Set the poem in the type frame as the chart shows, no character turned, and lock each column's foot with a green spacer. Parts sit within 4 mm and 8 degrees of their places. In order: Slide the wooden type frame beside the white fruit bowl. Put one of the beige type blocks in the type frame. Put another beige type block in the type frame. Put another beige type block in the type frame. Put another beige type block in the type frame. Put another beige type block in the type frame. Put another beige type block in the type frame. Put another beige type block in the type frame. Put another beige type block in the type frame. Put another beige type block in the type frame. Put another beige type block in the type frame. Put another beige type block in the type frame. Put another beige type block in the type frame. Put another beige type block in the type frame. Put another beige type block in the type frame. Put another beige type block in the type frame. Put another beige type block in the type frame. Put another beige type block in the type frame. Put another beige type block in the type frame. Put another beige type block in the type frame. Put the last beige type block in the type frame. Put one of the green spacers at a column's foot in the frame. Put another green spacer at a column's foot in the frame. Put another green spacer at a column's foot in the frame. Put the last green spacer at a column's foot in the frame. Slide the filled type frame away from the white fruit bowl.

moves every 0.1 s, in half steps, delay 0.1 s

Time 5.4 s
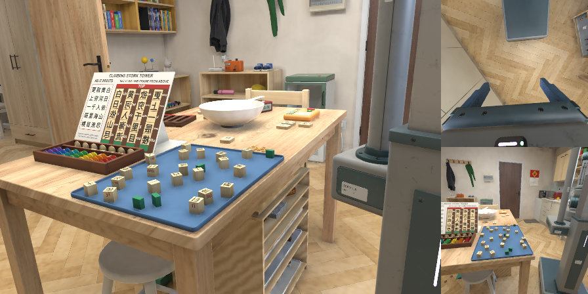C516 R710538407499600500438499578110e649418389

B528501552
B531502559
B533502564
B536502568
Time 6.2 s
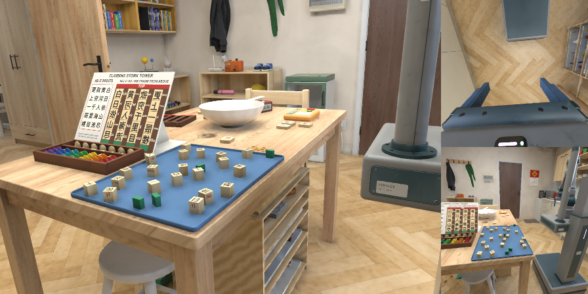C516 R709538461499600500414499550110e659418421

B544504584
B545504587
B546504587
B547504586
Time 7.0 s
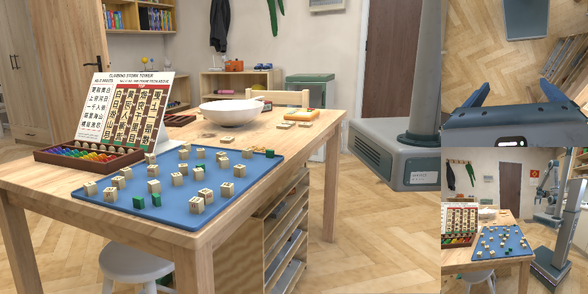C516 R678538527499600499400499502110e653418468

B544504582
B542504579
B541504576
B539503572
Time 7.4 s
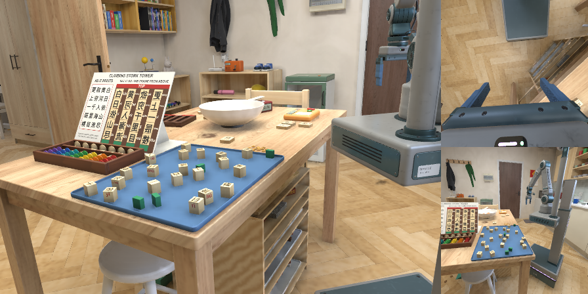C516 R649538554500600499403499475110e639418492

B537503568
B534503564
B531503561
B529502553
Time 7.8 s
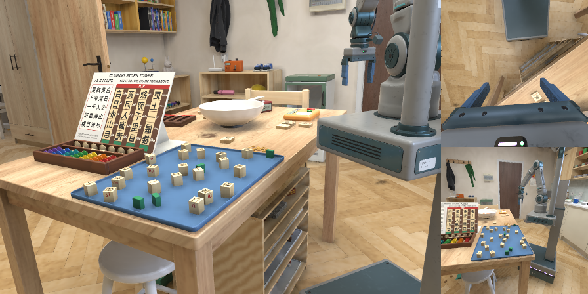C516 R627538566500600499409499459110e629418502

B526502547
B523502541
B519502536
R503500499 B516502529
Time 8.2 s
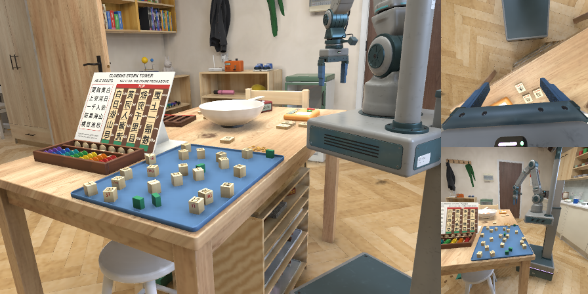C516 R607538573500600499416499446110e618418511

B513501523
B510501517
B506501511
hold
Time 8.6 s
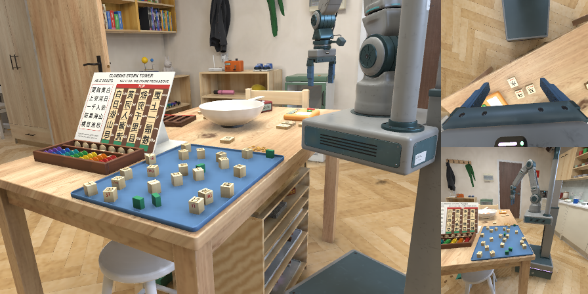C516 R598538576500600499419499441110e612418515

hold
hold
hold
B501500501
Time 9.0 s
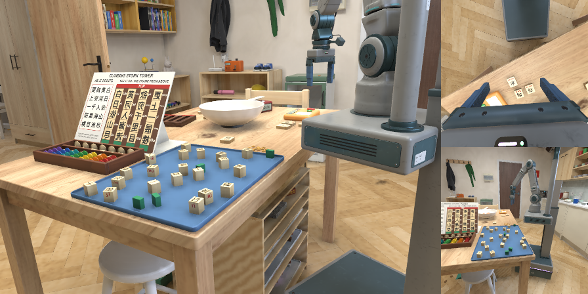C516 R598538576500600499419499441110e612418515

B504500508
B511500523
B520501541
R496500501 B527501553
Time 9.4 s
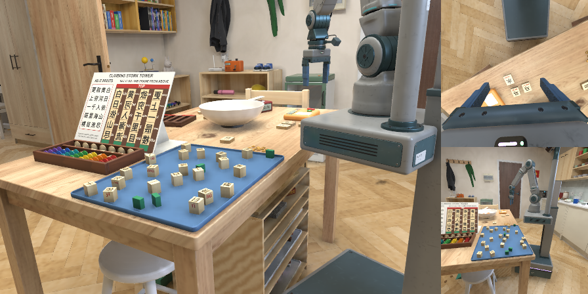C516 R589538577500600499424499435110e607418517

B531501558
B533501562
B534502566
B532501564
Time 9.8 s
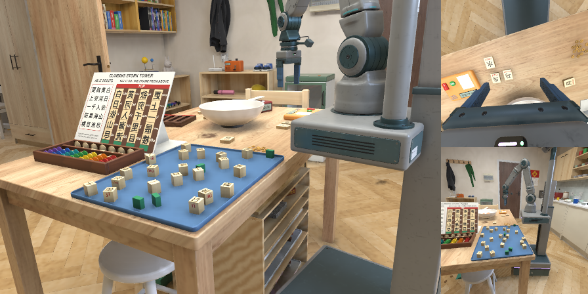C516 R565538578500600499435499424110e595418522

B527501555
B520500541
B513500527
R502500501 B505500511
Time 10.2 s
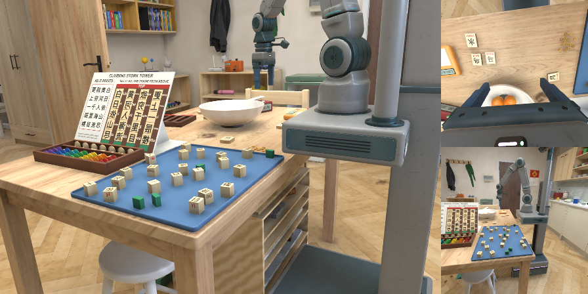C516 R544538576501600499447500415110e580418525

R504500501
hold
hold
hold
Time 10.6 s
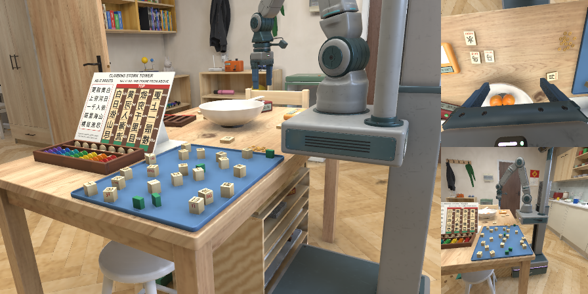C516 R543538576500600499448499415110e579418525

hold
hold
hold
hold
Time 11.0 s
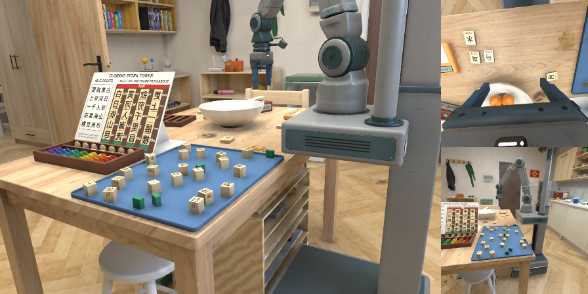C516 R543538576500600499448499414110e579418525

R497500501500500500460
R485504507500500500460
R469510516502498501460
R446520527501496503462
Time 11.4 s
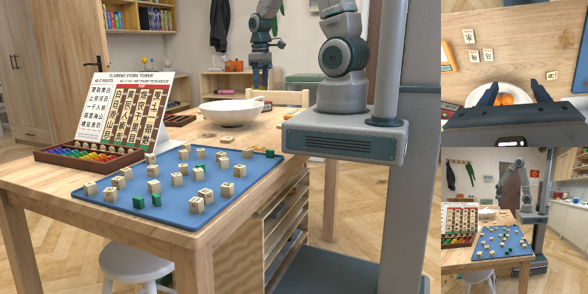C516 R541539577500600499448499414056e578418526

R425526537501494504500
R406532547502494505500
R394532551504494506500
R390524552504494506500
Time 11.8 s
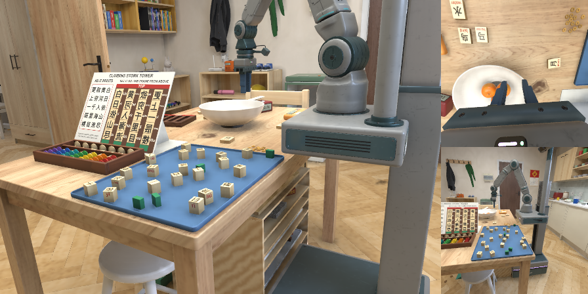C516 R524545585498600500452499412032e568424535

R389512553502494505500
R391502554502492505500
R390500556504492506500
R389500553504494506500
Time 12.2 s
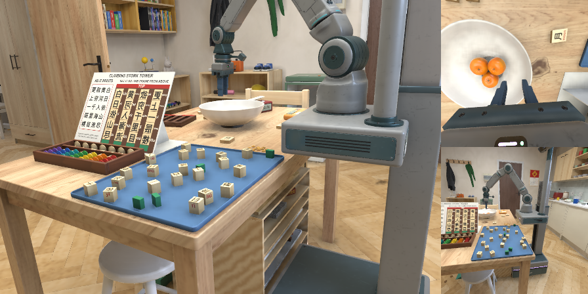C516 R501547596495600502456499410032e555433545

R389500553504494506500
R391500554504492506500
R391502554504492508500
R391514554502494507500
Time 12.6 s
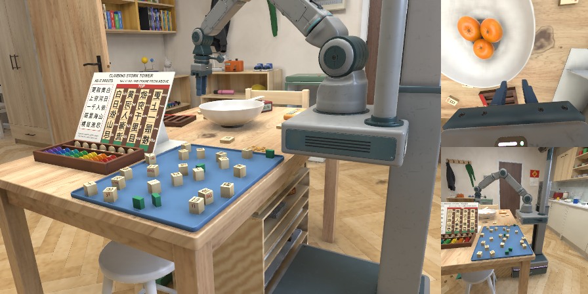C516 R478547607491600504461500408032e543445553

R393530555502494505500
R401554549502494505500
R412574543504494506500
R435590532
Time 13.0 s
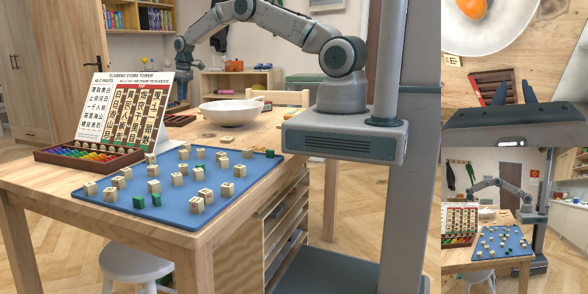C516 R457555617487599504465499406032e531467561

R456592522503498503500
R479560511501498503500
R492522504
hold
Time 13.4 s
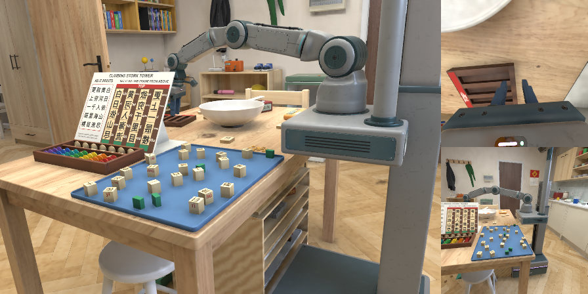C516 R448570621486599505467500406032e523490565

hold
hold
hold
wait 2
R500518506
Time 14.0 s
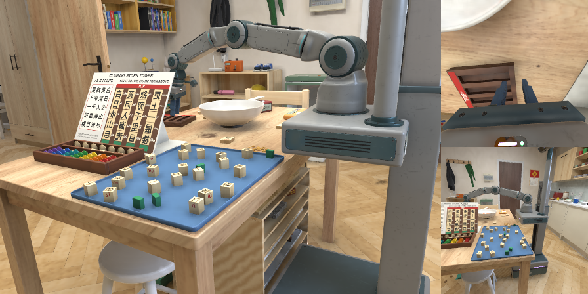C516 R448570621485599505467500406032e524489565

R500534511
R501544509
R501536504
R502530501
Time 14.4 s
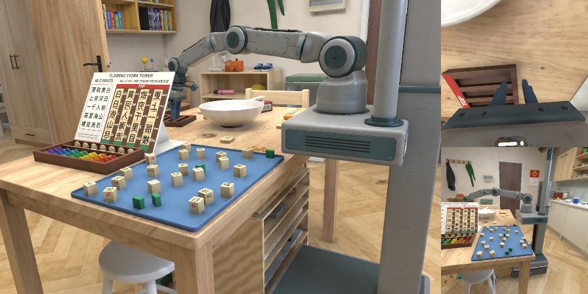C516 R448576623486599505467500406032e523496566

R499522502
R500514500
R500508500
hold
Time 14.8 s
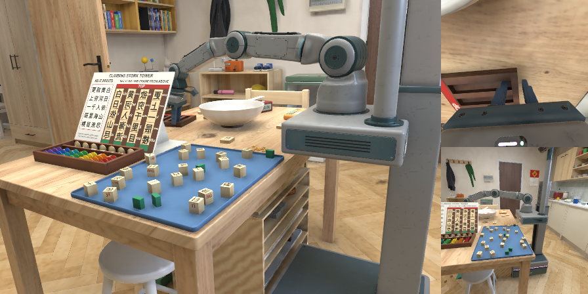C516 R448581623485599505467500406032e523498567

hold
R500500500
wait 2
R500500500500498500476
hold
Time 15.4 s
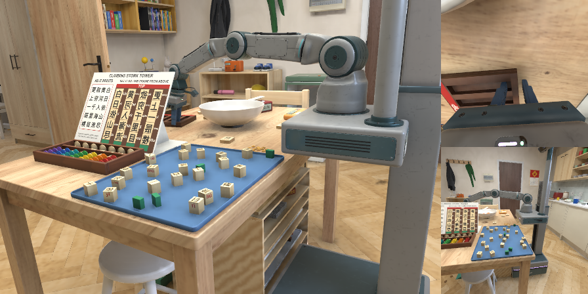C516 R448581623485599505467500406029e523499567

R502500501500500500500
hold
R501500496
R500500487
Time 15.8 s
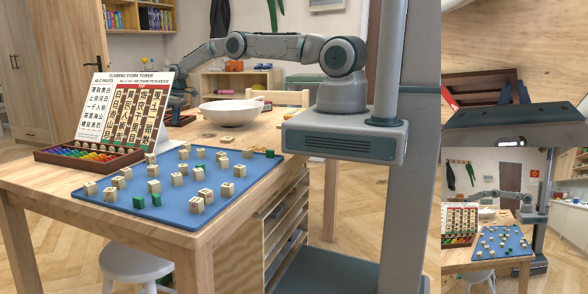C516 R448581623485599505467500406014e523499567

R500500470
R501500456
R502498441
R506498430
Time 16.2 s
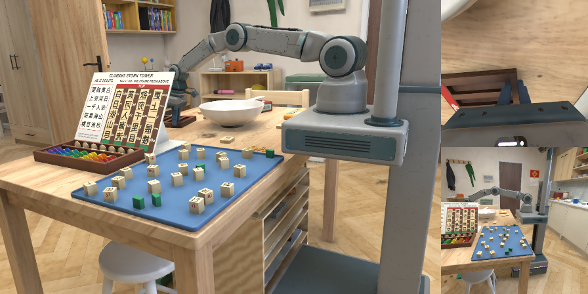C516 R449581617485599505467500406014e523492565

R510498425
R512498426
R515498429
R518498428
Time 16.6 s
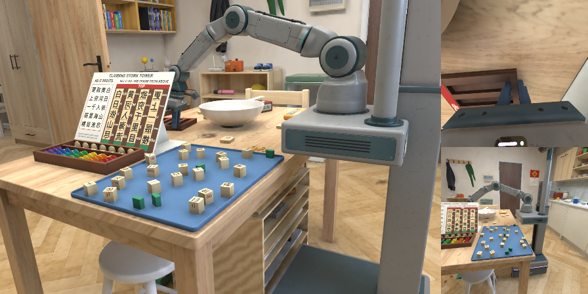C516 R451581600485599506467500406015e522475557

R523498432
R526498433
R528498434
R532498435
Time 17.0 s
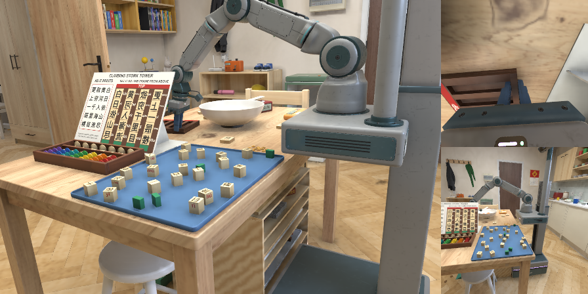C516 R456581588485599506467500406015e523467552

R533500438
R532500446
R530500453
R527500461
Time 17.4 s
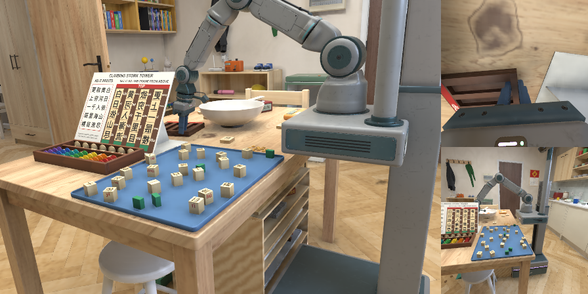C516 R463581575485599506467500405014e525458544

R521500471
R514500479
R509500488
hold
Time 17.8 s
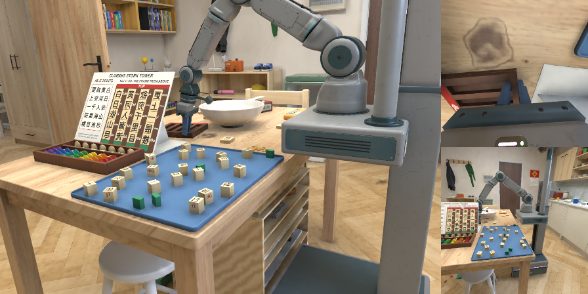C516 R466581571485599505467500406014e526455542

hold
R503500499
hold
hold
R500500500500502500500
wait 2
R500500500500500500517
hold
R502500501
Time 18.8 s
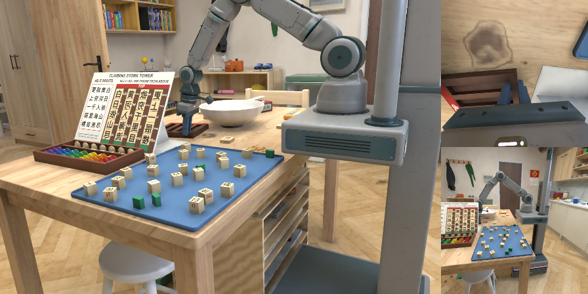C516 R466581570485599505468500405032e526455542

R502500501500502500500
R500488500
R500466500
R508442496500502500500
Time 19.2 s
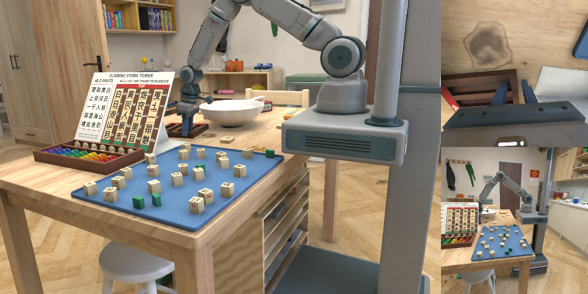C516 R467580570485599505467500406031e526455542

R524428487500504500500
R541440468499510497506
R556468444497514497500
R557494414497518497500
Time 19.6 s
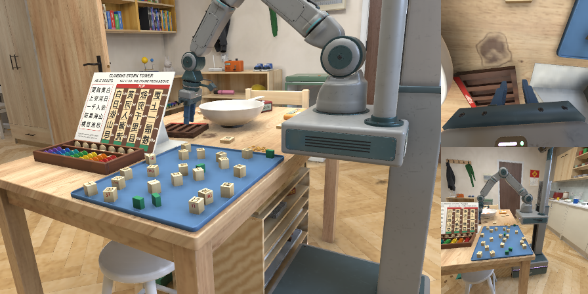C516 R471568567486599506464500407038e533445537

R549500388498522495500
R536500371498524495500
R523500366498524495500
R512502366497524497500
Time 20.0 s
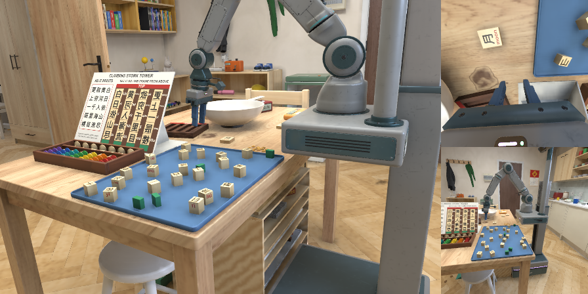C516 R482567542490599506448500415037e535436517

R503500363497524497500
R497500363496526494500
R490500362495524496500
R488500364497524497500
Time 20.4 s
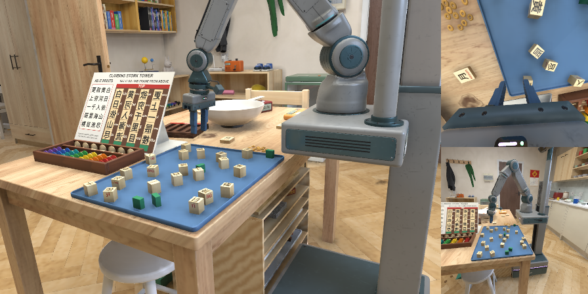C516 R483567514494600505433500425037e535436498

R485500365497524497500
R483500364495524496500
R479500365494524498500
R476500366494524498500
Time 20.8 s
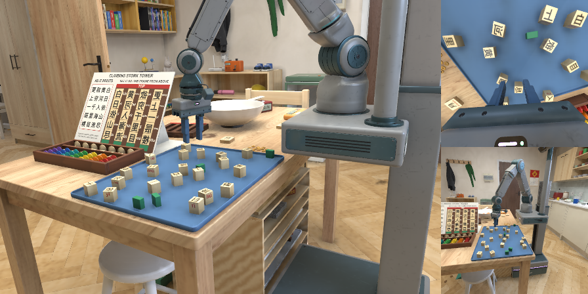C516 R480567489497600504423500436037e535438485

R476502366494524498500
R475508374494524498500
R478510386496522499500
R480514408496516499500
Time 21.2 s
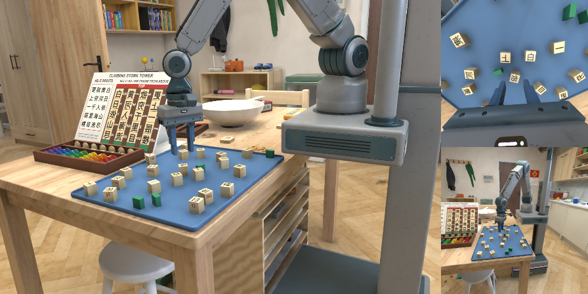C516 R476567462499600502413500451037e535444470

R486516433496512499500
R491514461
hold
hold
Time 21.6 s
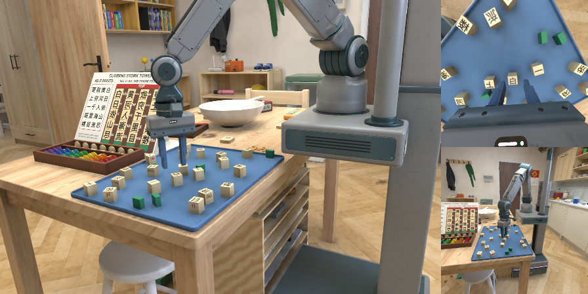C516 R473571446500600500409500460037e533450462

hold
hold
R500500500
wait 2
R503510510
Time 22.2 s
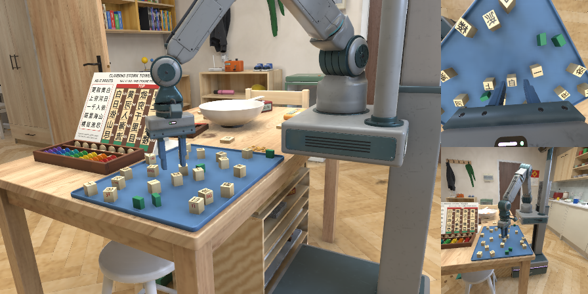C516 R472571446500600500409500459037e533450462

R506520519
R505526517
R502526507
R500528500
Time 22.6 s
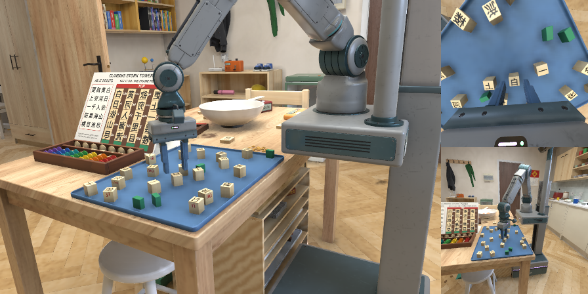C516 R473575449500600500409500459037e532451463

R500530500
R500522500
hold
hold
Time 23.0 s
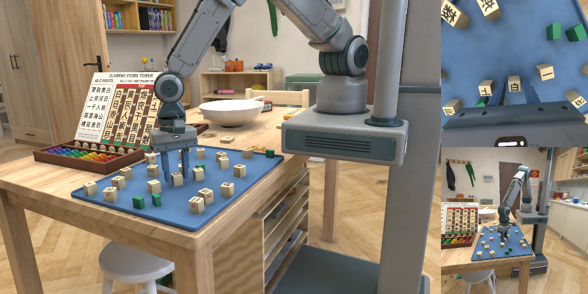C516 R473580449500600500409500459037e529455462

hold
hold
R500498500500500500478
hold
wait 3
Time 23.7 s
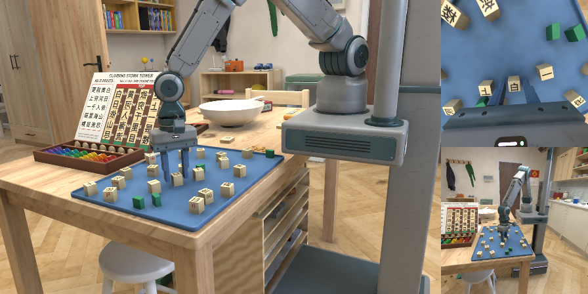C516 R473579449500600500409500459037e529454462

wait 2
R502500501
R502488501500500500490
R500468500
R501452503500498500500
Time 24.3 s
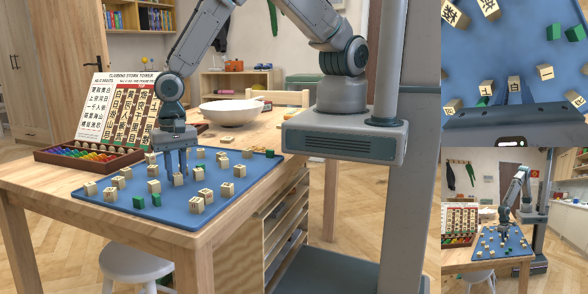C516 R473579449500600500409500459023e530454462

R505448508500496500500
R511452523500490500500
R520462544500484500500
R529476568500472500500
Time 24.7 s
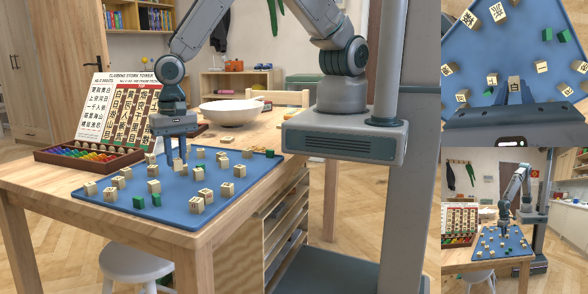C516 R475568452500600500411500455023e535445467

R538490590501462498500
R543498609503456499500
R544500620502452501500
R539500627500448500500
